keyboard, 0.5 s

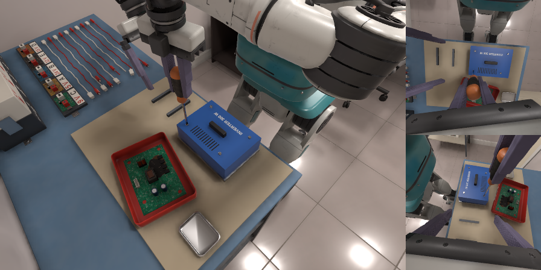R -120 442 527, 34 87 -37, -74 0 -67, 127. L -73 391 411, 0 100 1, 82 0 -57, 29. Base. Camera 614, -4 82 57, 100 5 0

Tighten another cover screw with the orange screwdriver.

L> w1 e8 x29
